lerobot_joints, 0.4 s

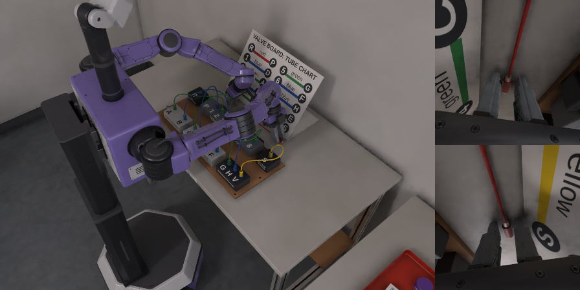R joints 90 5 57 47 65 95 -81, 632 -157 837, 4 -39 -92, 100 10 0, 23. L joints 96 2 46 54 80 93 -65, 596 139 837, -4 39 -92, -99 -11 -1, 23. Torso joints 754. Base. Camera -155 -938 2045, 34 56 -76, 84 -54 -2
{"right_j1.pos": 89.8, "right_j2.pos": 4.8, "right_j3.pos": 57.2, "right_j4.pos": 47.5, "right_j5.pos": 65.1, "right_j6.pos": 95.1, "right_j7.pos": -80.7, "right_grip.pos": 25, "left_j1.pos": 96.2, "left_j2.pos": 2.0, "left_j3.pos": 46.2, "left_j4.pos": 54.4, "left_j5.pos": 80.3, "left_j6.pos": 92.9, "left_j7.pos": -64.8, "left_grip.pos": 25, "t1.pos": 753.9, "forward.pos": 0.0, "left.pos": 0.0, "turn_left.pos": 0.0}

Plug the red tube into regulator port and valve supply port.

{"right_j1.pos": 89.6, "right_j2.pos": 4.6, "right_j3.pos": 57.2, "right_j4.pos": 47.0, "right_j5.pos": 65.2, "right_j6.pos": 95.1, "right_j7.pos": -80.9, "right_grip.pos": 0, "left_j1.pos": 96.0, "left_j2.pos": 1.9, "left_j3.pos": 46.2, "left_j4.pos": 54.1, "left_j5.pos": 80.3, "left_j6.pos": 92.9, "left_j7.pos": -64.9, "left_grip.pos": 0, "t1.pos": 753.8, "forward.pos": 0.2, "left.pos": 0.0, "turn_left.pos": 0.0}
